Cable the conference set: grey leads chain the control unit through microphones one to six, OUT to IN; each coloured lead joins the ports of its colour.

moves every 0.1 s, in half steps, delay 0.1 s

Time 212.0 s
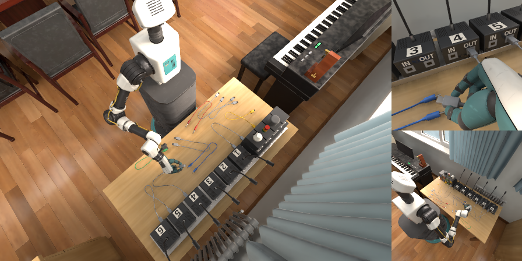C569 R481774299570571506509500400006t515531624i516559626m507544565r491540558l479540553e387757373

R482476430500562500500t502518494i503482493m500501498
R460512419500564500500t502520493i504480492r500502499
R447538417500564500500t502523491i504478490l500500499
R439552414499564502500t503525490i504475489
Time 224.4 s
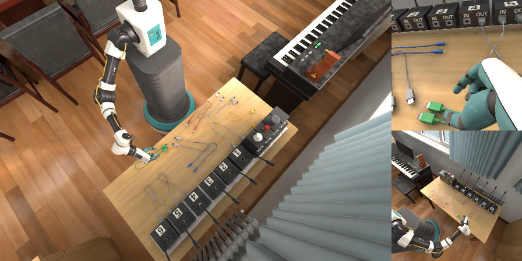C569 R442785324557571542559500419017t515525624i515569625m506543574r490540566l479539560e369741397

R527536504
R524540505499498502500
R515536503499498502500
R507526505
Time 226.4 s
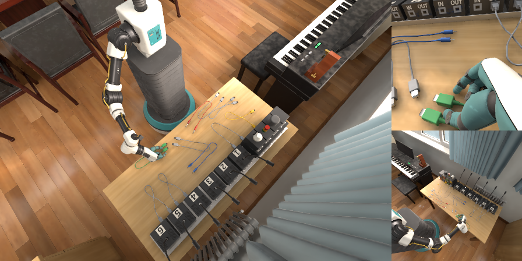C569 R449796329556571543560501420016t516525625i515569625m506543574r490540566l479539560e376748401

Rt499506500i499496500
Rt499506499
R502496504t499506499i500496500
R499484502t499505499i500495500
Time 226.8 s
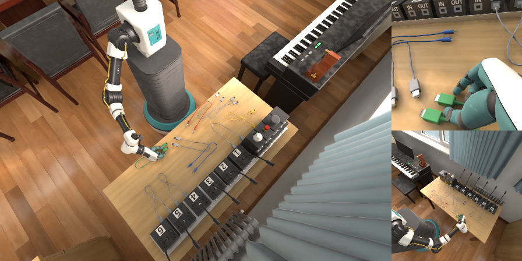C569 R449796330556571543560501420009t516530625i515566625m506543574r490540566l479539560e376748401

R498464499498502499500
R496430492500512497500t500499500i500499500
R495404489502524497500t501507498i501492498m500500499r500500499l500500499
R494392488503532495500t502515495i503485495m500500497r500500497l501500497
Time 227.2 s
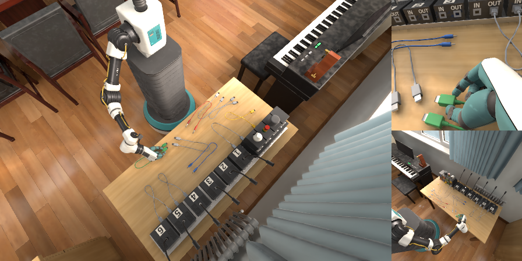C569 R449788328558571540556500417006t515532624i515563626m506543574r490540566l479539559e369744401

R497390488503538492500t502520492i503480492
R498396486503540492500t502519493m500500497r500500497l501501497
R499396484503542492500t502520493m500500497r500500497
R499396484504542491500m500500497r500500497l500500498
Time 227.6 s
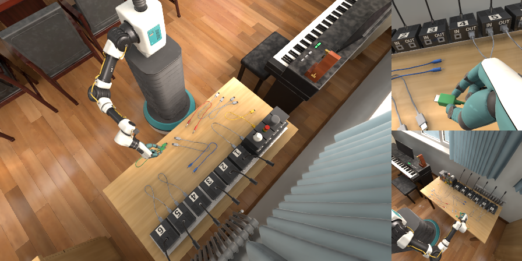C569 R448768325569568525535500406003t515534624i515561625m507544571r490540562l479539556e357735401

R500392486503542490500i503481493m500500497r500500497l500500498
R503388490501540488500
R504382491501540488500m500500497r500501497l500501498
R506378492501538488500
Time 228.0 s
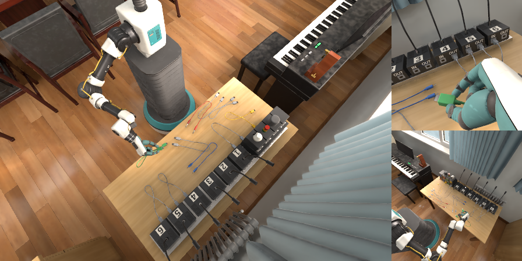C569 R448748321577563506509499400003t515534624i515561625m507544567r491540559l479540554e350724399

R507376493500536490500m500500497l500501498
R510374497500532490500t502519493r499501499
R511376498500528490500
R514374500499524492500m500501499r499501499l500501499
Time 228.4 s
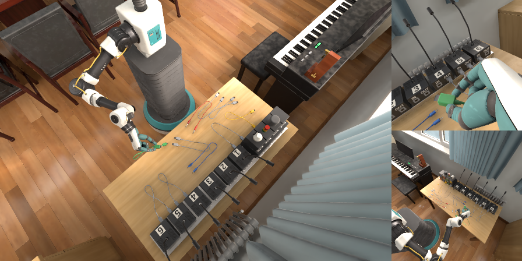C569 R449725319581558488486500401003t515534624i515561625m507544564r490541557l479541551e350715395

R518378503499520492500
R521378505497516493500
R523378506499514494500r500501499
R523376506498512496500
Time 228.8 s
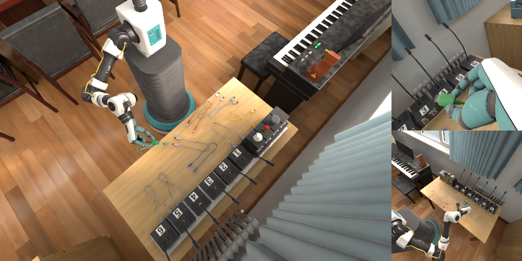C569 R452702318581554477473500404004t515534624i515561625m507545563r490542556l478542551e372730388

R524378507498512496500
R526376509498510496500
R525380510500508497500
R520396510
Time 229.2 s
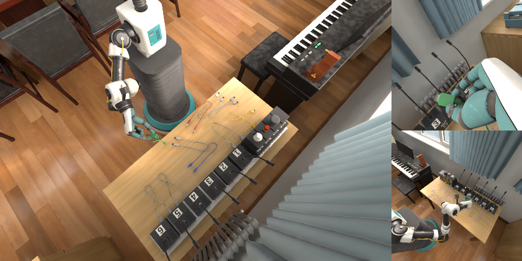C569 R456679319581551471467500406004t515534624i515561625m507545563r490543556l478542551e405727380

R515420510498504499500
R507456507498502499500
R502480504
hold
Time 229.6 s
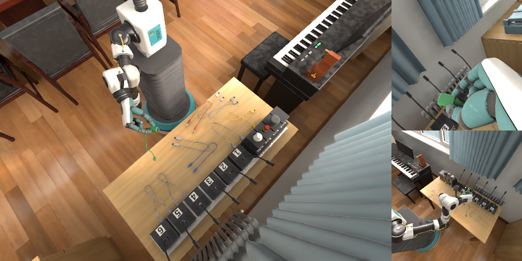C569 R459667320581551470465500406004t515534624i515561625m507545563r490543556l478542551e417720379

R500496503
hold
hold
hold
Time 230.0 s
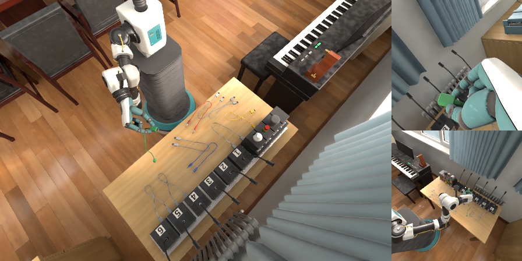C569 R459667320581550470465500406004t515534624i515561625m507545563r490543556l478542551e417720379

R501496506
hold
hold
hold
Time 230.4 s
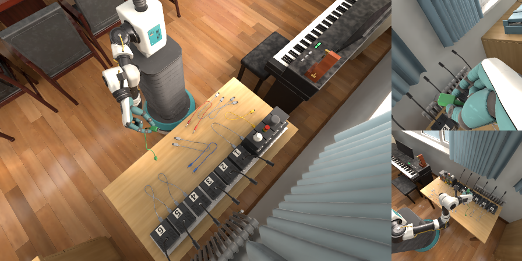C569 R459667320581550470465500406004t515534624i515561625m507545563r490543556l478542551e417720379

hold
hold
hold
hold
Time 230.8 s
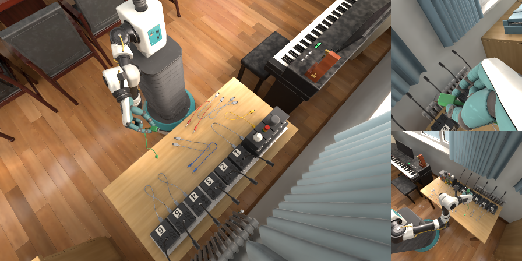C569 R459667320581550470465500406004t515534624i515561625m507545563r490543556l478542551e417720379

hold
hold
hold
B501502501
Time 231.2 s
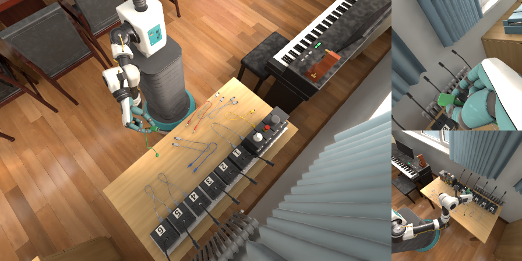C569 R459667320581550470465500406004t515534624i515561625m507545563r490543556l478542551e417720379

B503507504
B506516507
B510525512
B514534516
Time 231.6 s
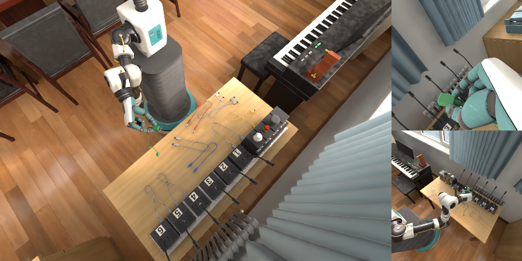C569 R464667322581550471466500406004t515534624i515561625m507545563r490543556l478542551e426720381

B517541520
B520549523
B522554526
B523559528
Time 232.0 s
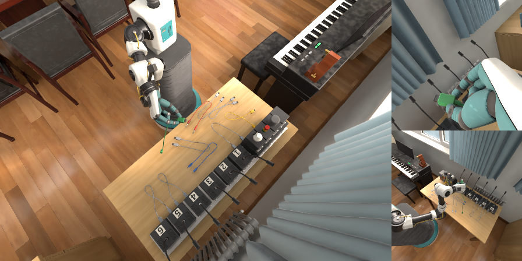C569 R493667332583550476472500404004t515534624i515561625m507545563r490543556l478542551e453720389

B525563530
B526566532
B526568532
B526568532
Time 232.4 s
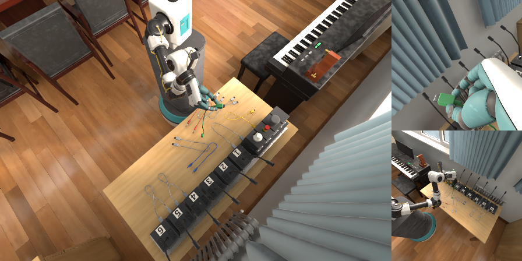C569 R533667350585550483480500402004t515534624i515561625m507545563r490543556l478542551e488720403

B526567532
B526566532
B525563530
B524559528
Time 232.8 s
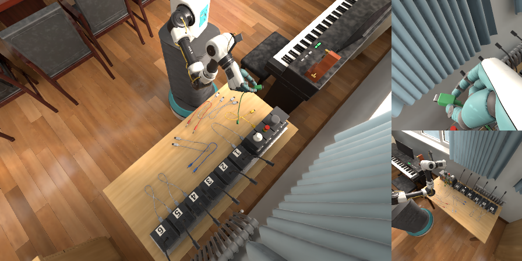C569 R572667371586550491489500401004t515534624i515561625m507545563r490543556l478542551e521720420

B521553526
B518547523
B516541520
B513533516
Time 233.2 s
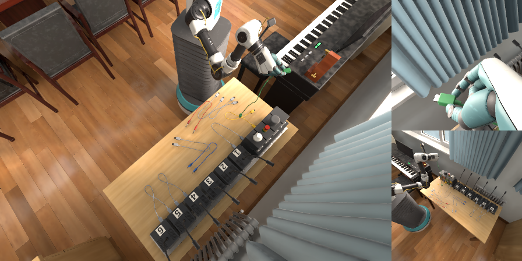C569 R602667391586551497496500400004t515534624i515561625m507545563r490543556l478542551e545720434

B510524511
B507516507
hold
hold
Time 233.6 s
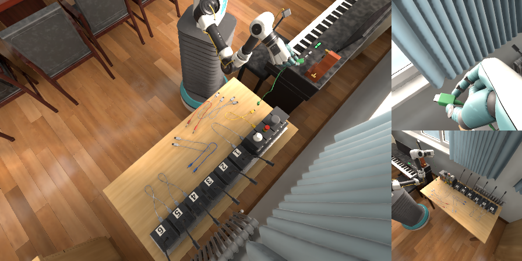C569 R614666400586551499499500400004t515534624i515561625m507545563r490543556l478542551e554720440

hold
hold
hold
hold
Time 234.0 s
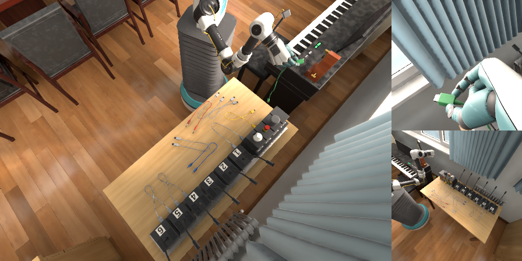C569 R613667399586550499499500400004t515534624i515561625m507545563r490543556l478542551e554720441

hold
hold
hold
hold
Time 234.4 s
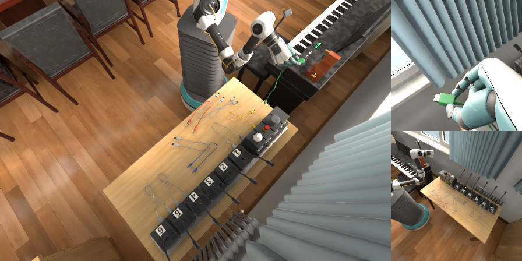C569 R614667400586550499499500400004t515534624i515561625m507545563r490543556l478542551e554720441

hold
hold
hold
hold
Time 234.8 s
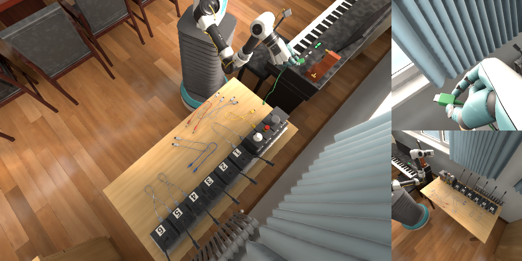C569 R614667400586550499499500400004t515534624i515561625m507545563r490543556l478542551e555720441

Rt503519493
hold
hold
hold
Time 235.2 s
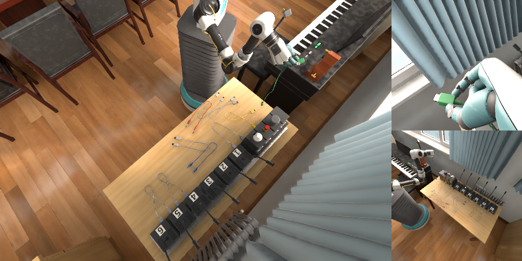C569 R614667400586550499499500400004t516534624i515561625m507545563r490543556l478542551e555720441

hold
R497502517500508500500
R492510532500518500500
R488526554500532500500
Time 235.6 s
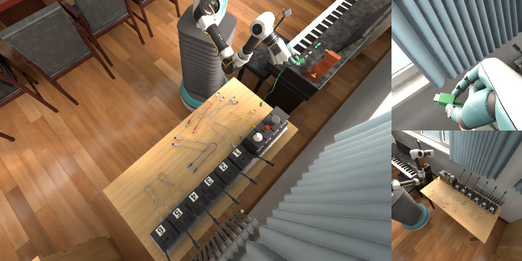C569 R613667401586550497496500400004t516534624i515561625m507545563r490543556l478542551e558721443

R484536569498542501500
R472558572499552503500
R455580562502558506500
R441598535504556509500
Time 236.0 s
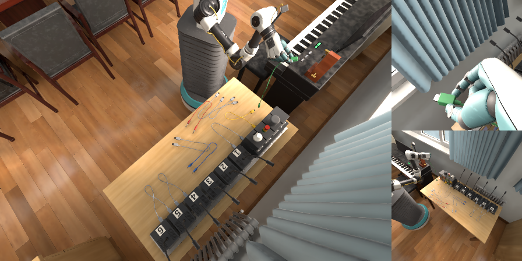C569 R609676411582551473469500405004t516534624i515561625m507545563r490543556l478542551e572732465

R432608503505548511500
R429606473506536513500
R428604457508528512500
R429602452508524512500
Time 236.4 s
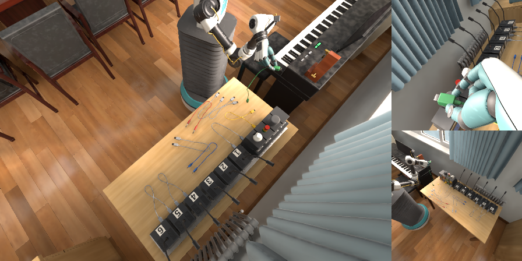C569 R596696410568557453443500418004t516534624i515561625m507545563r490543556l478542551e560747468

R431602452508522512500
R434598453508520512500
R436598452510520510500
R439602449508518509500
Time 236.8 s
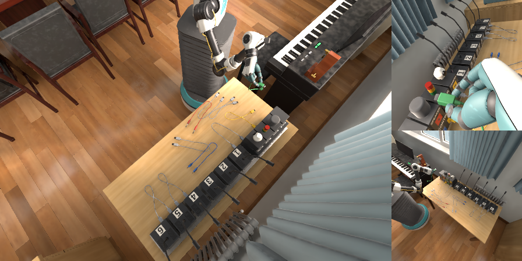C569 R583716400556564448432499427004t516534624i515561625m507545563r490543556l478542551e534756459

R445608450508518509500
R456614453507514507500
R469618454506512506500
R482620456505508504500
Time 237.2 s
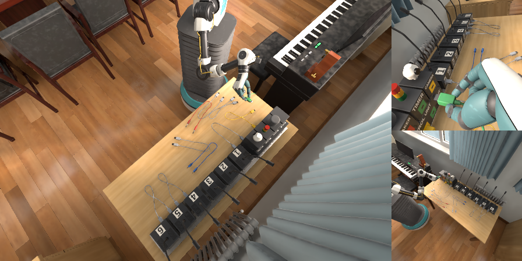C569 R573738390547569445425499434004t516534624i515561625m507545563r490543556l478542551e511756456

R494624458
R505624461501502502500
R512626461
R519622460500498500500
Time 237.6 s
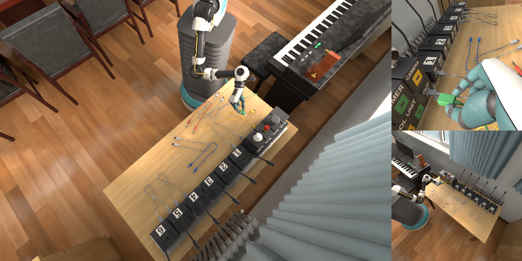C569 R572762381544571445423499437004t516534624i515561625m507545563r490543556l478542551e506760461

R524616457500496500500
R533594453498494501500
R541562450498492501500
R540530456498492501500
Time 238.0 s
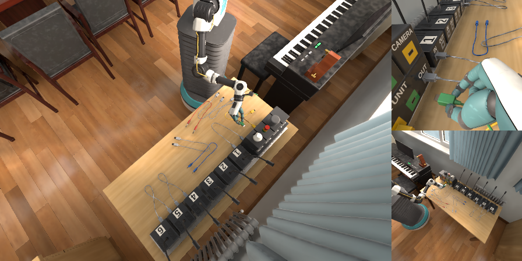C569 R577783372545571446424499435004t516534624i515561625m507545563r490543556l478542551e514762464

R532508469498494501500
R519496482500496500500
R508494494t501519493
hold
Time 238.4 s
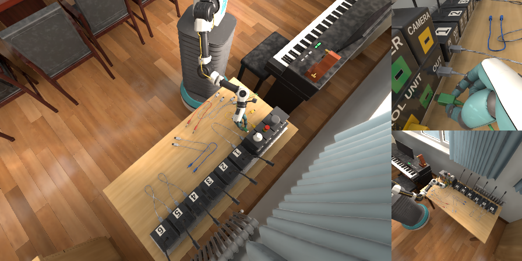C569 R582787367546572448427498432004t516534624i515561625m507545563r490543556l478542551e519761463

hold
hold
hold
hold
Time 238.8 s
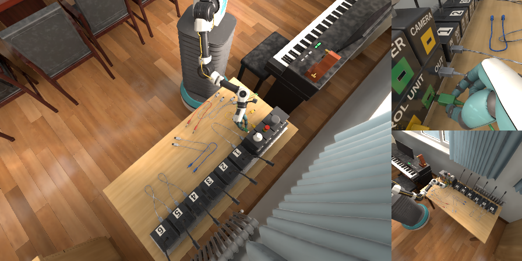C569 R582786366547572448427498432004t516534624i515561625m507545563r490543556l478542551e519761463

R500496500
hold
hold
R499494503
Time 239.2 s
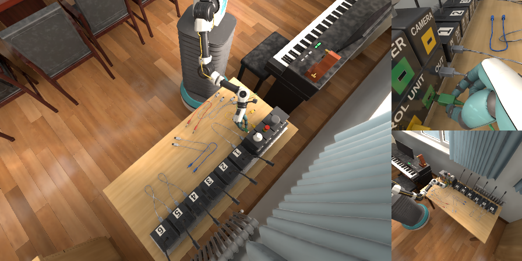C569 R582786366547572448427498432004t516534624i515561625m507545563r490543556l478542551e519761462

hold
hold
hold
hold
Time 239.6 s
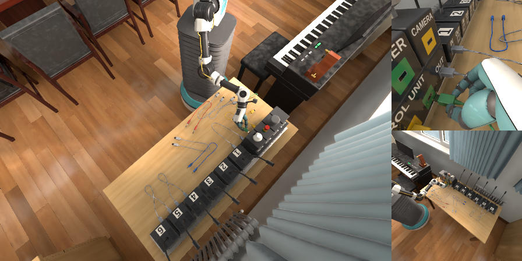C569 R582786366547572448427498432004t516534624i515561625m507545563r490543556l478542551e519761462

R493492507
R485486513
R472468519
R465450519497504499500
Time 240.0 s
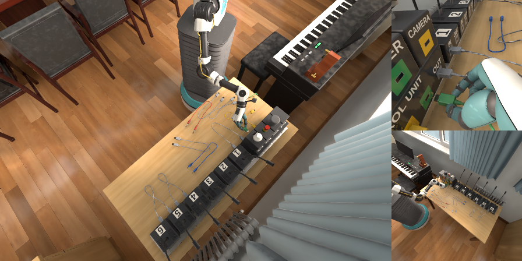C569 R580784368547572448427498432004t516534624i515561625m507545563r490543556l478542551e516761462

R464436515497506499500
R468430507499508498500
R473424499498508497500
R473424496498508497500
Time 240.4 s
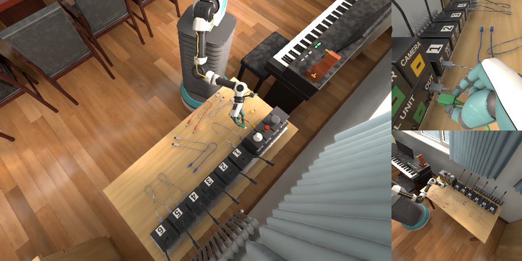C569 R574772369545570445424499435004t516534624i515561625m507545563r490543556l478542551e508758458

R475422495498508497500
R475420495498508497500
R476422497498508497500
R476424497498508497500
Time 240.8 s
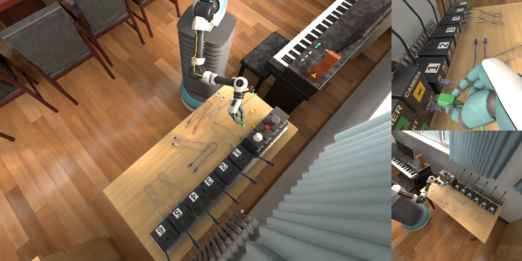C569 R569758368544568442420499439004t516534624i515561625m507545563r490543556l478542551e504752452

R479430497499508498500
R481436496497508499500
R486452497
R490468500t501519493i504480492
